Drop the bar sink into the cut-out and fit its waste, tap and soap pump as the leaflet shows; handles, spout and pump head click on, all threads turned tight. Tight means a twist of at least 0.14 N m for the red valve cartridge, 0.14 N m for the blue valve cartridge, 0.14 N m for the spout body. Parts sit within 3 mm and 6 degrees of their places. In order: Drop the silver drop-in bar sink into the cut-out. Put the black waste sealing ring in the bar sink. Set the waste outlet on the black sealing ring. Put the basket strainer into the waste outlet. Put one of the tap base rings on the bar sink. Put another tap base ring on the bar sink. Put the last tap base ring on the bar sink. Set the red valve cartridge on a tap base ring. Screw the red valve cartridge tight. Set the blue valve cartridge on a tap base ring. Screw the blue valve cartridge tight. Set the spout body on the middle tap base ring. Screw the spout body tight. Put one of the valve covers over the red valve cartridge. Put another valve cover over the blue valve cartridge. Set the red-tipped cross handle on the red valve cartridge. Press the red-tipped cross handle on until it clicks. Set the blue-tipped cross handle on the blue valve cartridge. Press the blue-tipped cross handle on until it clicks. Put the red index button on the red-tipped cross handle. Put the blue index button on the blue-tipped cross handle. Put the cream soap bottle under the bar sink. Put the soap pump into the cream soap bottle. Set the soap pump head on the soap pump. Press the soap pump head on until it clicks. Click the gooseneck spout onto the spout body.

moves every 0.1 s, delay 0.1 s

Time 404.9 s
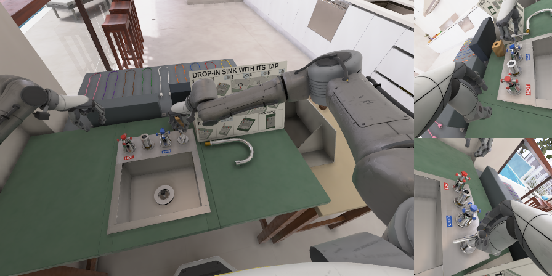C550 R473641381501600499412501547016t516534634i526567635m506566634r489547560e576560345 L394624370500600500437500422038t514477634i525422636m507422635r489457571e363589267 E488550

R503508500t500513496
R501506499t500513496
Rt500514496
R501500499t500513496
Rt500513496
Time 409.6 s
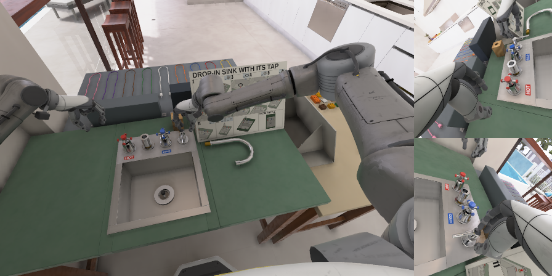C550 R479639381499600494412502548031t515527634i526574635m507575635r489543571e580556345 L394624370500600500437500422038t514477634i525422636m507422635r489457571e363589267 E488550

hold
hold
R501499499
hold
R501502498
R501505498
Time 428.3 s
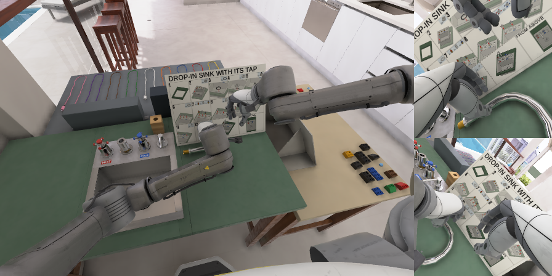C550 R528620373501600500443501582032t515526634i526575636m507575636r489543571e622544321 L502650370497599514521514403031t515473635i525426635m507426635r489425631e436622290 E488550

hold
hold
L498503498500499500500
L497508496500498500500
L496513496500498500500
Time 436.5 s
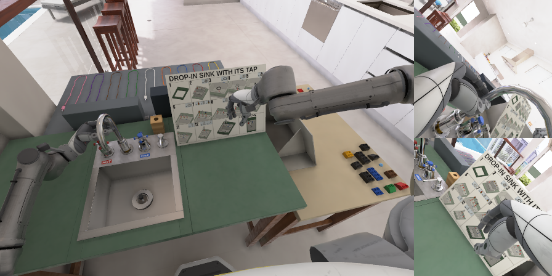C550 R528620374501600500443500582032t515526634i526575636m507575636r489543571e623544321 L410625368596498529529499404012t516463634i524435635m507435635r489435631e384627242 E488550

R496492499t499496500i500505500m500505500 Lt501467485
R490484498501500501500t499493500i500508500m500508500 Lt501467485
R474479496502501501500t499493500i500508500m500508500 Lt501467485
R459477494502501501500 Lt501467485
R449480492503502502500i500502500 Lt501467485
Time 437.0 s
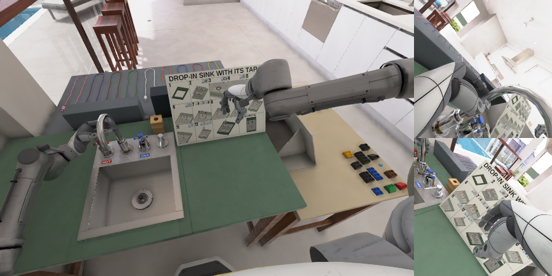C550 R520613373500600502443498582047t513520634i526583636m507583636r489543571e620543324 L410625368596498529529499404012t516463634i524435635m507435635r489435631e384627242 E488550

R446482492504502503500e462505528 Lt501467485
R447484492505502503500e458506527 Lt501467485
R446484492505503503500e455507526 Lt501467485e500499503
R447485491506503504500e453510524 Lt501467485e501496503
R446484491507504505500e450509522 Lt501467485
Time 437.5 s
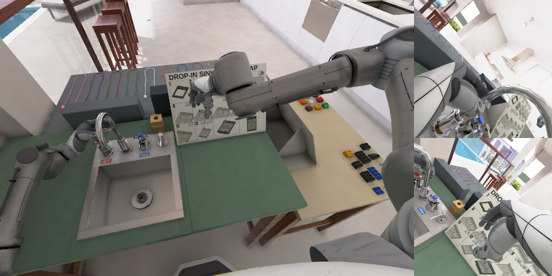C550 R492604369495599509447490584049t513518634i526584636m507584636r489543571e600545338 L410625368596498528528499404012t516463634i524435635m507435635r489435631e384628242 E488550

R447486491508504505500e448511519 Lt501467485
R447484491509504505500e446510516 Lt500467485
R447486491509504505500e444509513 Lt500467485e498501502
R447485492509504505500e443505509 Lt500467485
R447485491509504505500e442505505 Lt500467485
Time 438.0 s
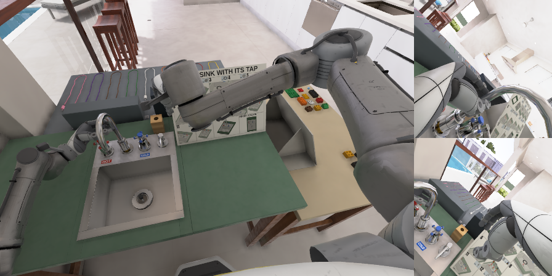C550 R463596366488596524456473585049t513518634i526584636m507584636r489543571e572549347 L410625368596498528528499404012t516463634i524435635m507435635r489435631e384627242 E488550

R447485491508504504500e441503502 Lt500467485e502499504
R448485491507503504500e442501498 Lt500467485
R448486491507503503500e442500494 Lt500467485m499511495
R447484492506502503500e443495491 Lt500467485
R447486492505502503500e445495488 Lt500467485
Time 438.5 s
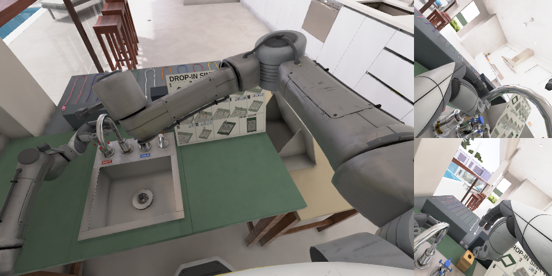C550 R434590362484591538463459584049t513518634i526584636m507584636r489543571e541551347 L410626368596498528528499404012t516463634i524435635m507435635r489435631e385627242 E488550

R448488493504501502500e448497484 Lt500467485i498518493e500500503
R451491493503501502500e451499483 Lt500467485
R466500495503501502500e465501486 Lt500467485
R482510497e480508491 Lt500467485
R494507500 Lt500467485
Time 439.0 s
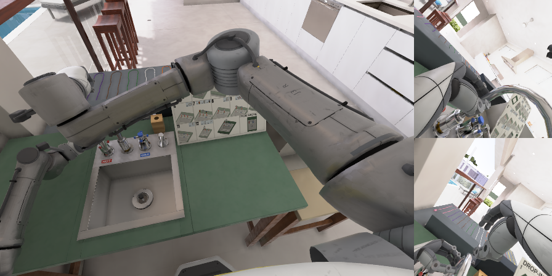C550 R411585360483588544467453582049t513518634i526584636m507584636r489543571e516547340 L411624368596498528528499404012t516463634i524435635m507435635r489435631e385627242 E488550

R500502500 Lt500467485
Lt499467485
Lt499467485
Lt499467485
Rt501509500i500511500m500504501r500500501 Lt499467485
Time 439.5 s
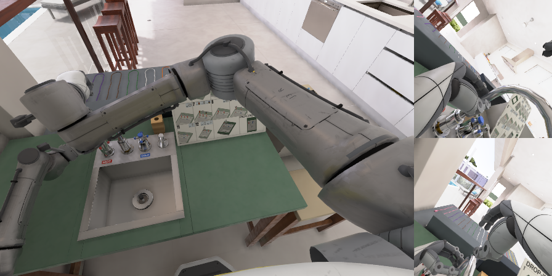C550 R409588359482588544467453582049t513518634i526584636m507584636r489543571e513550339 L411625368596498528528499404012t516463634i524435635m507435635r489435631e385627242 E488550

Rt506533498i502535495m500519502r500499517 Lt499467485
Rt511559488i503558480m499557493r497527551 Lt499467485
Rt515575467i502553474m498564484r493582552 Lt499467485
Rt513558467i500531480m498553478r493606521 Lt499467485
Rt507532476i500513489r495589483 Lt499467485
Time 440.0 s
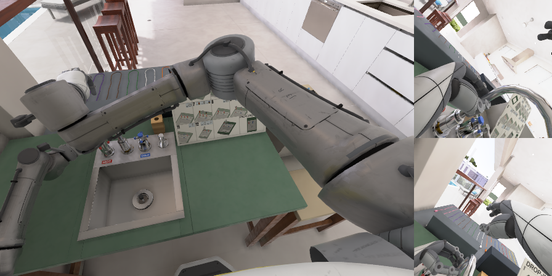C550 R409588359482588544467453582043t526585618i529643616m506644628r484591631e513550339 L411625368596498528528499404012t516463634i524435635m507435635r489435631e385627242 E488550

Rt502509492i501508492m499511490 Lt499467485
Rt501503497m500508492 Lt499467485
R502501499m500506494 Lt499467485
R502509499i500502498 Lt499467485
R501519499 Lt499467485
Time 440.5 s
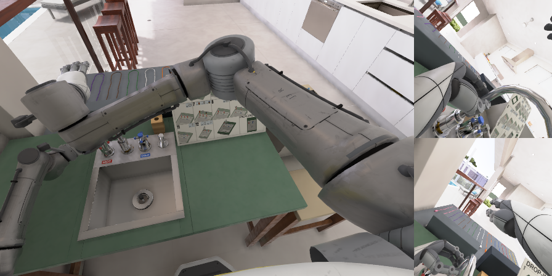C550 R409588359482588544467453582039t530604602i529654605m505665611r481656606e513550339 L411625368596498528528499404012t516463634i524435635m507435635r489435631e385627242 E488550

R501531499 Lt499467485
R501540499e497524496 Lt498467485
R501545500e496524495 Lt498467485
R502544500e498524495 Lt498467485
R502536498 Lt498467485
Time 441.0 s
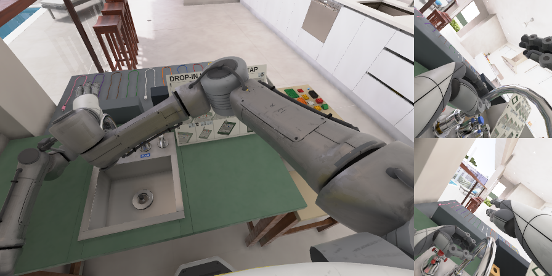C550 R409608360483588544467453582040t530604601i529655604m505665610r481656606e513560337 L411626368596498529528499404012t516463634i524435635m507435635r489435631e385627242 E488550

R502525499 Lt498467485
R501517499 L501499499t498467485
R501513500 Lt498467485
R501512501 L501500500t498467485
R501512503 L501502501t498467485
